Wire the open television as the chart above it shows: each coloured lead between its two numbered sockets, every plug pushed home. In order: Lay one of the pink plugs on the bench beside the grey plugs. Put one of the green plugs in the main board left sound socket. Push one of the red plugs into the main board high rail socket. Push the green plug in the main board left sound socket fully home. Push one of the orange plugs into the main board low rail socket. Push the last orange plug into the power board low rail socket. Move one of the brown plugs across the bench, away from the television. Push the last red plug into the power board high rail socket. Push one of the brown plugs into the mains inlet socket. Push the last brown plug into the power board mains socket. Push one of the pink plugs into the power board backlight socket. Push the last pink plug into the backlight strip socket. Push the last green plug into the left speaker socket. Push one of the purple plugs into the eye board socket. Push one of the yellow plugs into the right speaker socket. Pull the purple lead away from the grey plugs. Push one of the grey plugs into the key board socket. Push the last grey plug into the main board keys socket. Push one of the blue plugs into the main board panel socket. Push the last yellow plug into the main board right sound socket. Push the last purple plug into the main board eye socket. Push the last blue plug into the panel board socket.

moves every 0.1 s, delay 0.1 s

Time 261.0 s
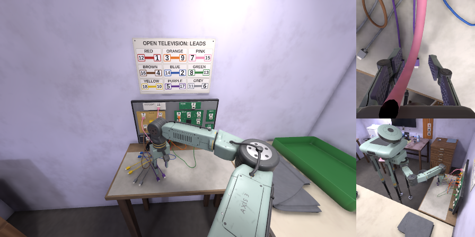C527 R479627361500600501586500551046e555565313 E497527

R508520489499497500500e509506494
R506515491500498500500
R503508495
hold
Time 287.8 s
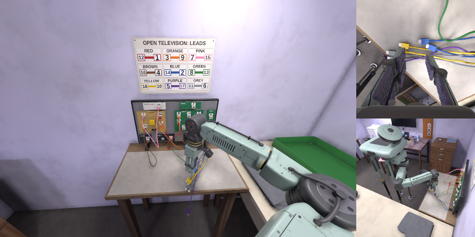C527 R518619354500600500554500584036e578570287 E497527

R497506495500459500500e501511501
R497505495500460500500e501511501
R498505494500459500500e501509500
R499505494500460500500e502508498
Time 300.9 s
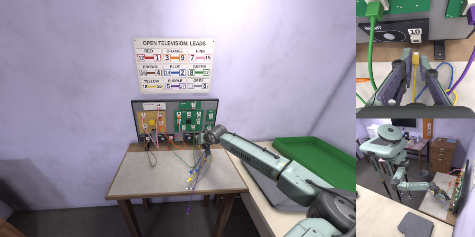C527 R535618402485571568599513508013e582571278 E497527

R500499501
R500499503500501499500
R499499505
R499500506499501499500
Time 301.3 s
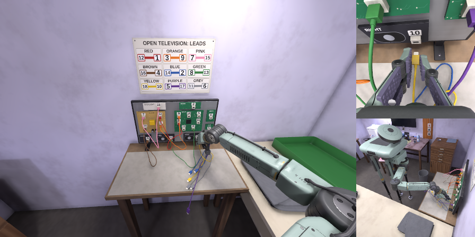C527 R535618403486572568599512507013e582571278 E497527

R499499506
R499499506
R500500506
R500501506
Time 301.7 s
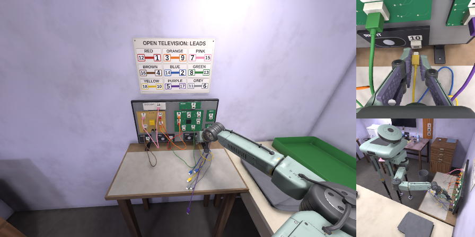C527 R534618405487572568599512507013e581570281 E497527

R500501505
R499500505
R500500505
R500500505
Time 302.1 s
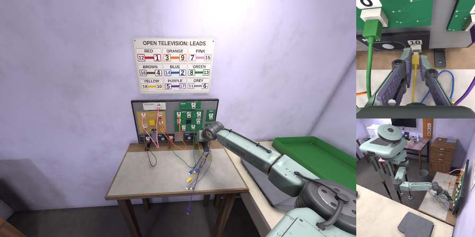C527 R534618407487572568599512507013e580571283 E497527

R500500505
R499500505501500500500
R499501505503501500500
R499501506504501500500
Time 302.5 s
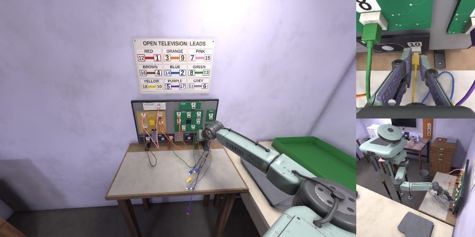C527 R534618408487573567599512507013e579571285 E497527

R500501507504500500500
R500501507504500500500
R500501507
R499501506502500500500
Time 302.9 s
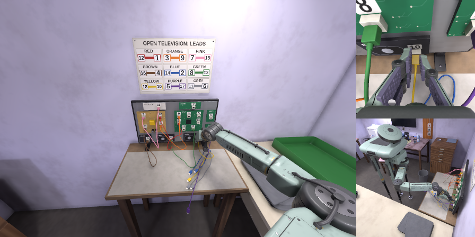C527 R534618409488570571599511506013e580572284 E497527

R499501508
R499501509e497498505
R499502510e497499505
R499502510
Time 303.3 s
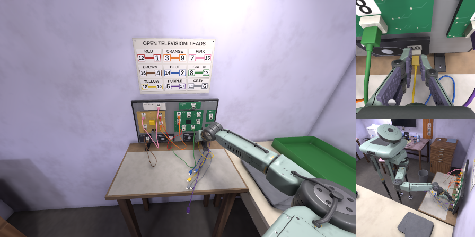C527 R534618410487570570599511506013e579572285 E497527

R499502511
R500502501500500500500
R500502501501501500500
hold
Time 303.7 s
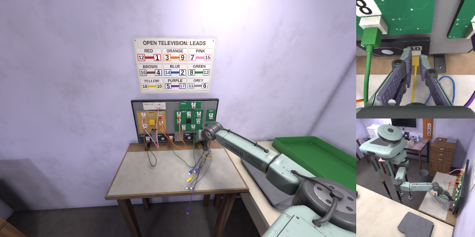C527 R534618410488570570599511507013e579571285 E497527

hold
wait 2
R500500500500500500500
hold
hold
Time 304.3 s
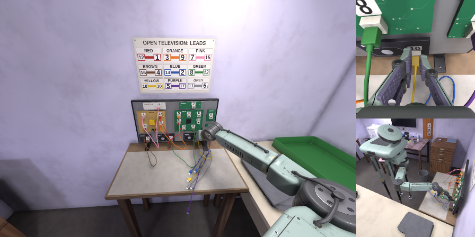C527 R534618410488569571599511506013e579571284 E497527

hold
R500500500500500500510
R500500500500500500509
hold
hold
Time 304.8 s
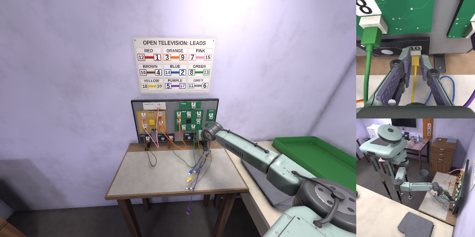C527 R534618410488569571599511506021e579571284 E497527

R500501500500500500538
R500500497
R500499492501500501500
R501496483
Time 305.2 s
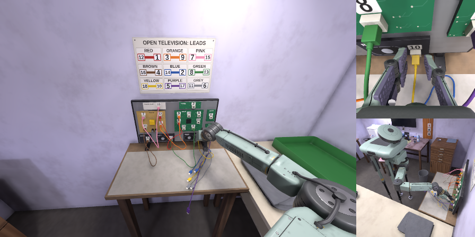C527 R534618409488569571599511506034e580571284 E497527

R502494473
R503490464e511490467
R503487457e510486462
R501486454495498499500e507482464
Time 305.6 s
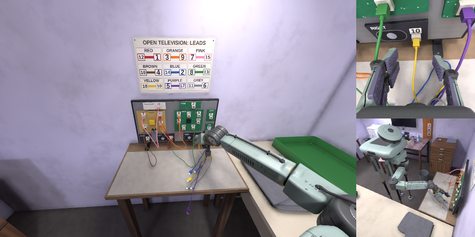C527 R535614396488568572599511506060e583570274 E497527

R499487453489496497500e502477472
R497490457480494495500e495470489
R495492458472492493500
R492493461469491491500e488480523
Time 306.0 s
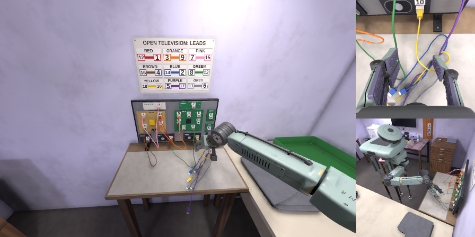C527 R535610377488582556599508510060e584560262 E497527

R491495464469491490500e488491532
R493497472474493492500e490500532
R495498482482496494500e492500524
R497498491490498497500
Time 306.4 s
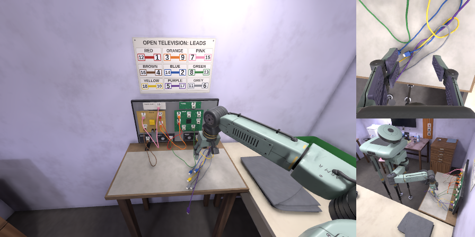C527 R532608364495598520598501519060e580555272 E497527

hold
R500500499
hold
R500500500500500500470
R498501499500496500500
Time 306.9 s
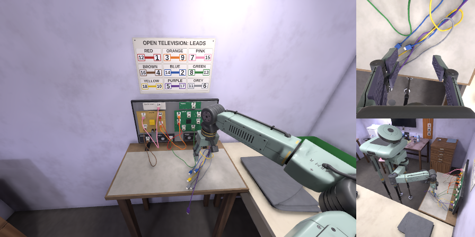C527 R531608362496599514598501520060e579555275 E497527

R497503496500490500500
R495506491499480499500
R493508487498471499500e504511499
R491509485498465499500e504512499
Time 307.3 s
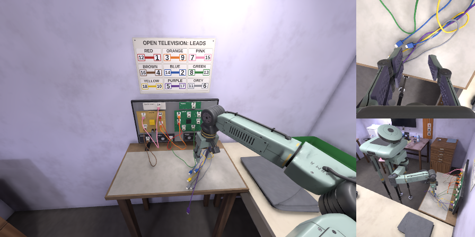C527 R530609360495599513594500535041e580558275 E497527

R490510483498462499500e504514500
R489510482498461498500e504515501
R490510482499460498500e503515502
R490510482499460498500e502513502
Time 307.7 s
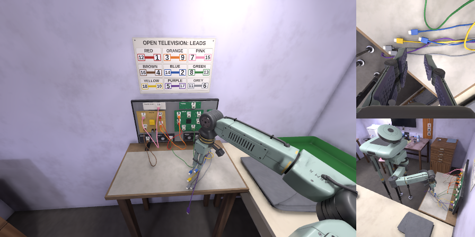C527 R526613353491599506562500579030e582563275 E497527

R490510481499459498500e502513502
R491510481499460497500e502512502
R491510481500461497500e502511501
R491510480500460498500e502512500
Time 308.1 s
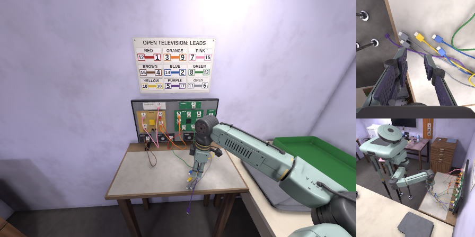C527 R522617345493600500507500600030e583569276 E497527

R492510480500459498500e502511499
R493510480501459498500e502512498
R493510481501460498500e503512497
R493510481501462498500e503513497
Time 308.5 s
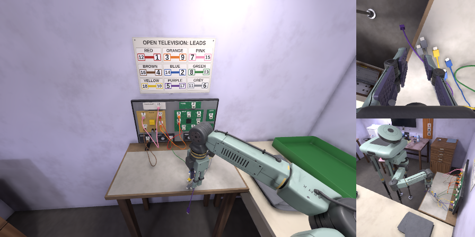C527 R518621337497600498451500587030e584573275 E497527

R494509483502465498500e503511495
R496507487501472499500
R497505492500481500500
R498502496500490500500
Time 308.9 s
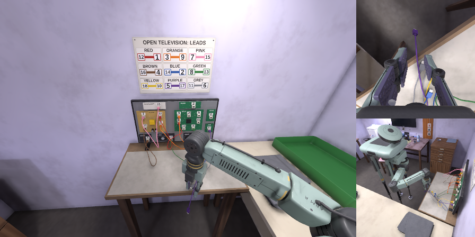C527 R516625330500600500415500552030e585578273 E497527

hold
hold
hold
R500509499500498500484
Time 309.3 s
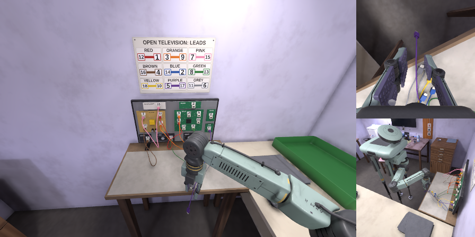C527 R516625329500600500410500544030e585579273 E497527

R499517499500496500500
R499524499500495500500
R499528499500494500500e502512498
R499528499
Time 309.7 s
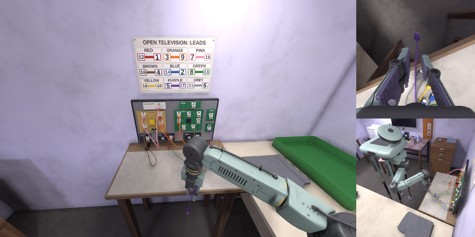C527 R515631329500600500408500540015e585583273 E497527

R500525500
R500521500
R500515500
R500508500
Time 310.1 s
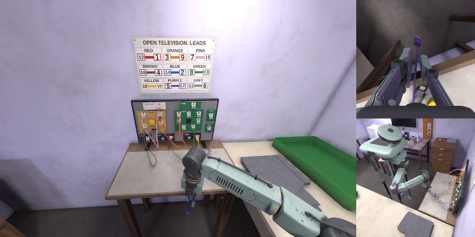C527 R515642329500600500407500537014e585588272 E497527

hold
hold
R500500500500500500486
hold
hold
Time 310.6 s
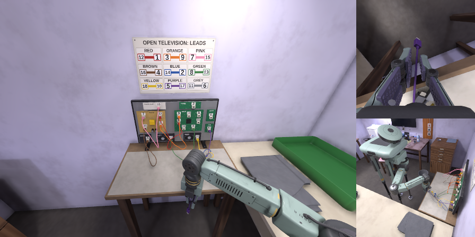C527 R515645329500600500407500537014e585590272 E497527

hold
hold
hold
hold
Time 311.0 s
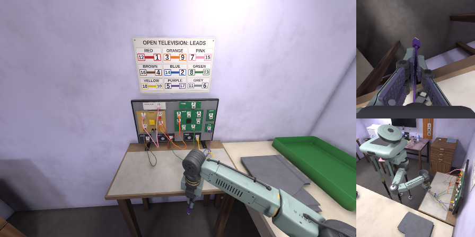C527 R515645329500600500407500537002e585590272 E497527

hold
hold
hold
R500493500
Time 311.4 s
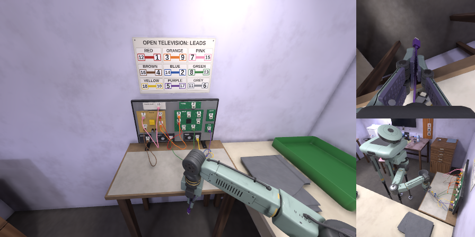C527 R515645329500600500407500537002e585590272 E497527

R500486500
R500476500499500501500
R500469501496501502500
R499465506488504505500
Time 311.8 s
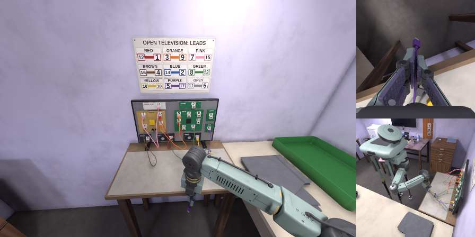C527 R515639329500600499407500537002e585587272 E497527

R497464511480508508500e491466522
R494467517475512512500e488466526
R491471520474516515500e486474526
R484483522478523516500e489492521
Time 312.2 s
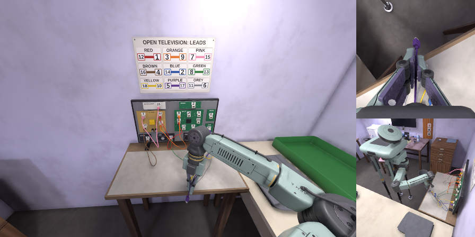C527 R514624333487596475412500547002e582576281 E497527

R477493523483530514500e494506513
R473502521488534512500e502523501
R473508520492536511500e507529491
R475516516495536509500e511526481
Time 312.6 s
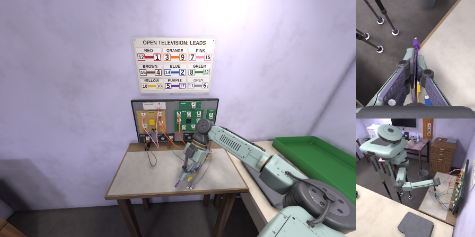C527 R505620342455581463437500578002e579578287 E497527

R478521513498535506500e513518475
R482521508500527503500
R487520504501518502500
R491514502501511501500
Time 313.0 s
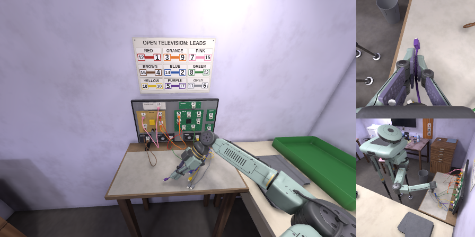C527 R496627348435575486479501598002e583585280 E497527

R495509500500506500500
R498505499
hold
hold
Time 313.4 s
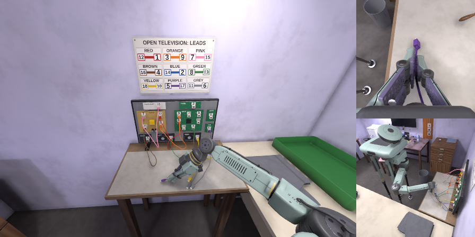C527 R493631348433574493490500600002e584588277 E497527

hold
R499500500501500500519
hold
R500500500500500500500
